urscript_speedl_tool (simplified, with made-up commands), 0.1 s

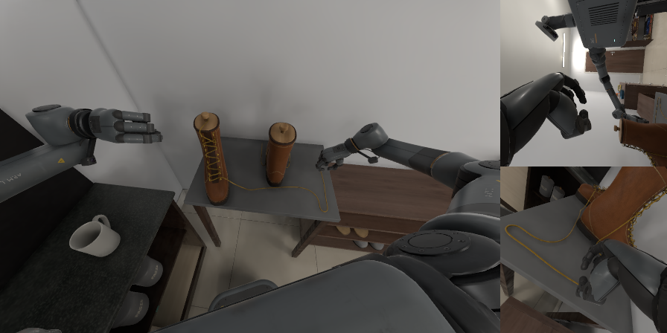R 339 584 477, 0 100 1, -100 -1 9, 4, tips 18 32 108, 25 61 109, 6 43 75, -13 40 67. L -210 253 316, 83 38 41, -56 53 64, 4, tips 18 -32 107, 25 -61 109, 6 -44 75, -13 -41 66. Base. Camera 630, 0 76 65, 100 0 0

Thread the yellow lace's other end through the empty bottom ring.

right: speedl(in_tool([-0.007, 0.002, 0.119, 0.00, 0.00, 0.00]), a=5)
right: rq_move(244)
right: set_thumb([0.000, 0.000, 0.000])
right: set_index([0.000, 0.000, 0.000])
right: set_middle([0.000, 0.000, 0.000])
right: set_ring([0.000, 0.000, 0.000])
left: speedl(in_tool([0.000, 0.000, 0.000, 0.00, 0.00, 0.00]), a=5)
left: rq_move(244)
left: set_thumb([0.000, 0.000, 0.000])
left: set_index([0.000, 0.000, 0.000])
left: set_middle([0.000, 0.000, 0.000])
left: set_ring([0.000, 0.000, 0.000])
set_base([0.000, 0.000, 0.00])
